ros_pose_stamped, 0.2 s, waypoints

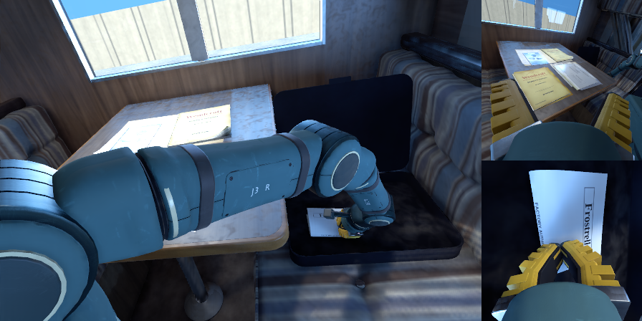R 105 -779 488, 51 -17 -84, 61 -61 50, 0. L 506 95 996, 15 -98 -14, -99 -16 6, 87. Camera -176 -244 1148, 68 -49 -54, -66 -73 -17
right_pose: {position: {x: 0.1053, y: -0.7785, z: 0.4879}, orientation: {x: 0.875, y: 0.396, z: 0.204, w: 0.192}}
right_gripper: {position: 0.0000}
left_pose: {position: {x: 0.5056, y: 0.0953, z: 0.9957}, orientation: {x: 0.585, y: -0.475, z: 0.485, w: 0.443}}
left_gripper: {position: 0.0870}

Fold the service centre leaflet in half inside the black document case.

right_pose: {position: {x: 0.1110, y: -0.7655, z: 0.5138}, orientation: {x: 0.872, y: 0.398, z: 0.216, w: 0.188}}
left_pose: {position: {x: 0.5055, y: 0.0956, z: 0.9960}, orientation: {x: 0.585, y: -0.475, z: 0.485, w: 0.443}}
